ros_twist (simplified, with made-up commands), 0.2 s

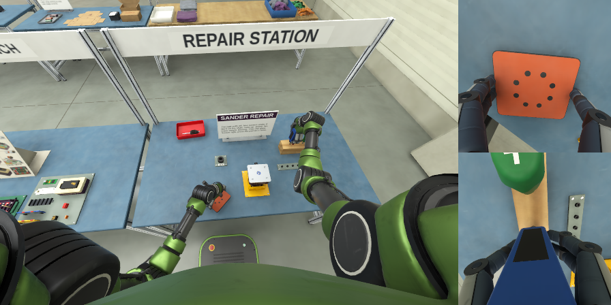R 681 -441 139, -1 1 -100, -100 -1 1, 40, tips 0 -30 145, 12 27 146, -12 27 146. L 379 44 17, 0 0 -100, 72 -70 -1, 115, tips 0 65 147, 12 -67 148, -12 -67 147. Base. Head -4 58. Camera 103 -7 944, 53 -4 -85, -7 -100 0

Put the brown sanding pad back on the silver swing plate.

right_twist: {linear: {x: 0.000, y: 0.000, z: 0.000}, angular: {x: 0.00, y: 0.00, z: 0.00}}
right_gripper: {position: 0.045}
right_thumb: {thumb_x: 0.000, thumb_y: -0.016, thumb_z: 0.001}
right_index: {index_x: 0.000, index_y: 0.015, index_z: 0.001}
right_middle: {middle_x: 0.000, middle_y: 0.014, middle_z: 0.001}
left_twist: {linear: {x: 0.000, y: 0.000, z: 0.000}, angular: {x: 0.00, y: 0.00, z: 0.00}}
left_gripper: {position: 0.100}
left_thumb: {thumb_x: 0.000, thumb_y: -0.010, thumb_z: -0.009}
left_index: {index_x: 0.000, index_y: 0.012, index_z: -0.010}
left_middle: {middle_x: 0.000, middle_y: 0.012, middle_z: -0.012}
cmd_vel: {linear: {x: 0.000, y: 0.000}, angular: {z: 0.00}}
head: {pan: 0.00, tilt: 0.00}
